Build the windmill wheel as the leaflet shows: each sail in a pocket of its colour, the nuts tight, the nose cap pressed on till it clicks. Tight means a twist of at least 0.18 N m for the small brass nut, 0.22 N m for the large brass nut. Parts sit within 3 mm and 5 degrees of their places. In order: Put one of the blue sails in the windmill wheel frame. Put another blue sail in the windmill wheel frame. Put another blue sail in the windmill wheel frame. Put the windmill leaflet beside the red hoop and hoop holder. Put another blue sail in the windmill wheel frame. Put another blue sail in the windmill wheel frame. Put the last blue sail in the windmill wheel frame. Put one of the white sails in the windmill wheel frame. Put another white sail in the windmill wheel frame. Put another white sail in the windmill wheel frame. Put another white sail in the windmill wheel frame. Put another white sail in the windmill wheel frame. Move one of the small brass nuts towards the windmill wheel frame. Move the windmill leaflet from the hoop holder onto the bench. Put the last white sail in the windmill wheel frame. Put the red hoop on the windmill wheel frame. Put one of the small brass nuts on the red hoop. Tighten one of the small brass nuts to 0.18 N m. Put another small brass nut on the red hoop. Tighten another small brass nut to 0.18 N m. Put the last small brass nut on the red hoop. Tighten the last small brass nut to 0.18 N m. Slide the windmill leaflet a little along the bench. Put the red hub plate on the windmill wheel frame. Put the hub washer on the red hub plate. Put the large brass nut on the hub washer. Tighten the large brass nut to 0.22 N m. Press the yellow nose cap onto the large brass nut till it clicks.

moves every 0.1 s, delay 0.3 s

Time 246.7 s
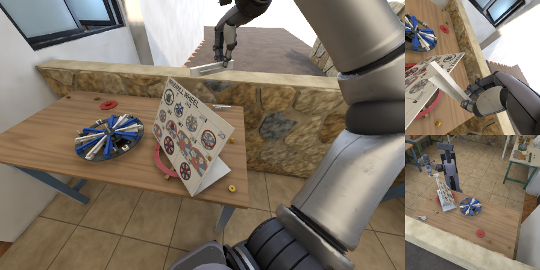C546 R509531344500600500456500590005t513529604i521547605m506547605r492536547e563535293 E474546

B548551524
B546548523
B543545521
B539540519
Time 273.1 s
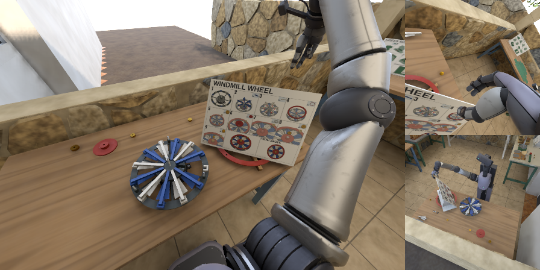C546 R571542371487598486566519573032t512517605i520562606m505562605r492534555e563539298 E474546

R469520516496478502500
R477529512497483501500
R484533508498488501500
R492526503
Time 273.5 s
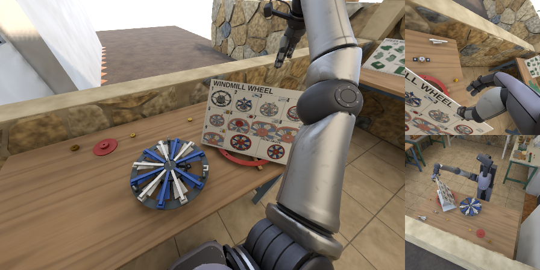C546 R559545378490597478540524588032t512517605i520562606m505562605r492534555e552539304 E474546

R496514499
hold
hold
hold
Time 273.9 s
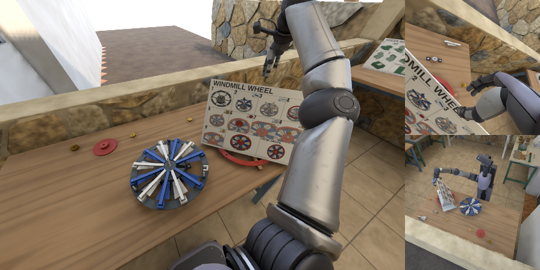C546 R555555380492597475531526592032t512517605i520562606m505562605r492534555e558543304 E474546

hold
hold
hold
hold
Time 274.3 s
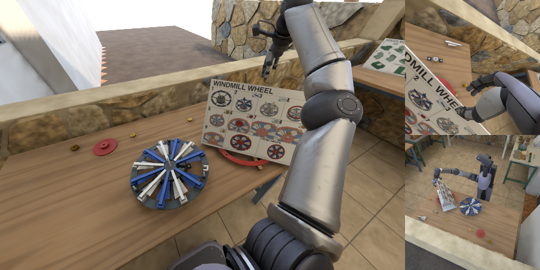C546 R555555380492597475531526592032t512517605i520562606m505562605r492534555e558543304 E474546

R500499499
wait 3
R498511497t500505500i500494500m500496500e513511499
R497523495500499500500t500506500m500495500
R497531494i500495499m500495500
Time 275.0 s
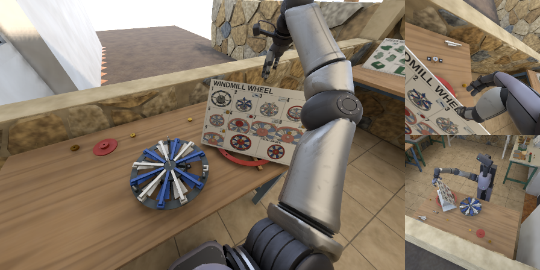C546 R555555380491597475531526592032t512517605i520562606m505562605r492534555e558543304 E474546

R498530494t501505499i500496499m500498499
R497520495t500501500i500499500m500499500
Rm500499500
Ri500501500
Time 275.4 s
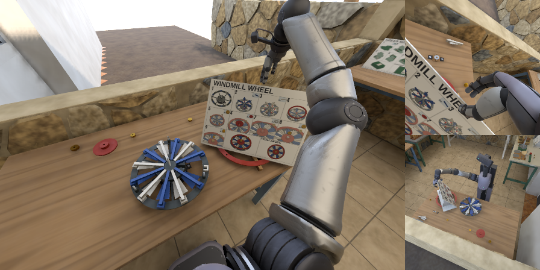C546 R555562379492597475530526592021t512522605i520556605m505557605r492534555e566549303 E474546

R499500499
hold
hold
Rt500506500i500495500m500495500
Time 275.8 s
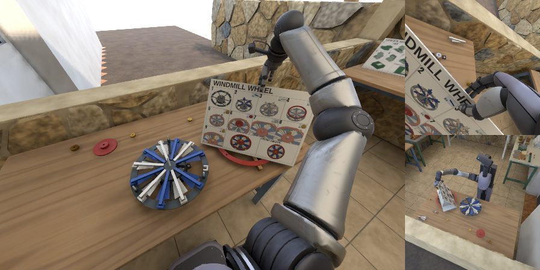C546 R554566378492597475530526592020t512523605i520555605m505556605r492534555e568551302 E474546

hold
Rt500506500i500495500m500495500
Rt500506500i500495500m500495500
Rt500505500i500495500m500495500
Rt500501500i500495500m500495500
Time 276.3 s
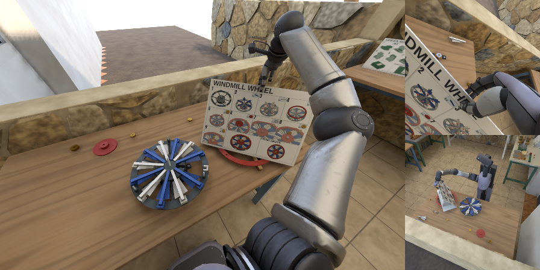C546 R554566378492597475530526592011t513527605i520551605m505551605r492534555e568551302 E474546

Ri500494500m500495500
Rt500501499i500496500m500497500
Rt501512496i499496498m500497498r500500499
Rt503525490i497492495m499492495r500500498
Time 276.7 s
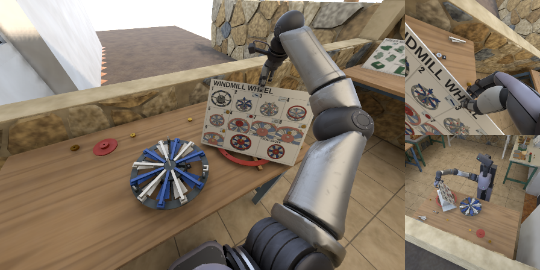C546 R554566378492597475530526592003t512530605i520545606m505545605r492534555e568551302 E474546

Rt505535481i496486492m499487491r500500497
Rt505533481i496484491m499485490
Ri496483491r500500498
Rm499484490r500500498
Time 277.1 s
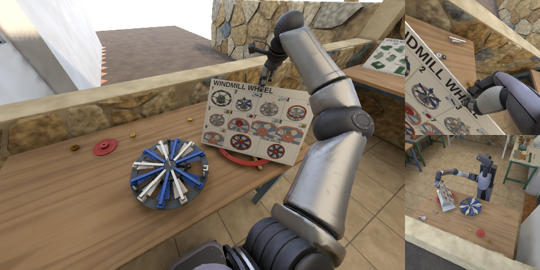C546 R554566378492597475530526592000t512534604i519544605m504544605r492534554e568551302 E474546

R499498498r500500498
R497496494r500500498
R495492488
R493488480t504531482r500500498
R491485473
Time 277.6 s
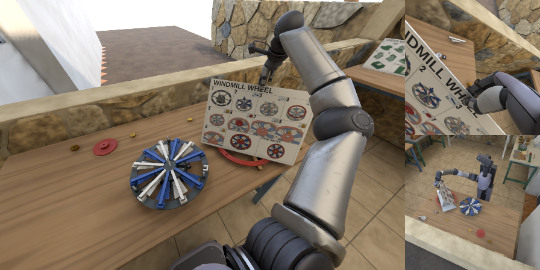C546 R554566378492597475530526592000t513535604i521544605m505544605r492534551e568551302 E474546

R489484466
R488482464r500501499
R491474472
R494465484
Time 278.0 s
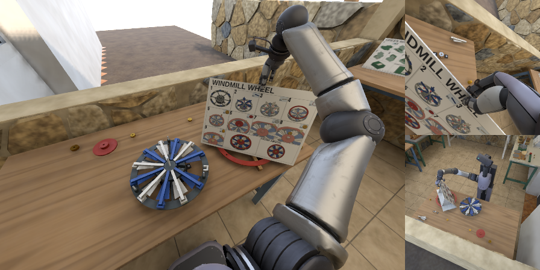C546 R552562370492597476530526592000t513535604i521544605m505544605r492534549e572551299 E474546

R497456494
R497451498r500501499
R498448498
R498447497
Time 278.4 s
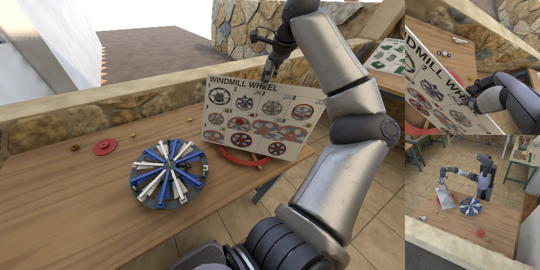C546 R549554364492597476530526592000t513534604i521544605m505544605r492535548e573550297 E474546

R496449493
R494454490500501499500
R495467491
hold
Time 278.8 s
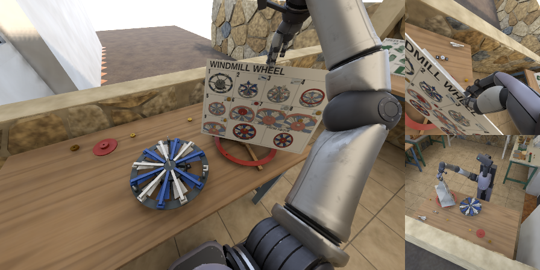C546 R549538363491596475530526592000t512534604i521544605m505544605r492536547e564539297 E474546

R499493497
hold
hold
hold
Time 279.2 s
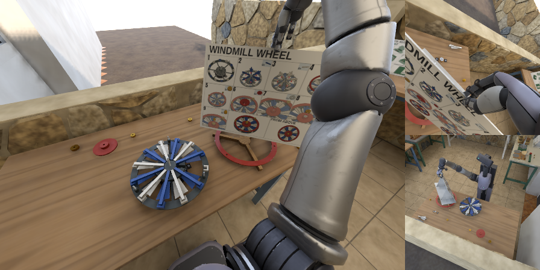C546 R548528361492597475531526591000t512534604i521544605m505544605r492536547e553531297 E474546

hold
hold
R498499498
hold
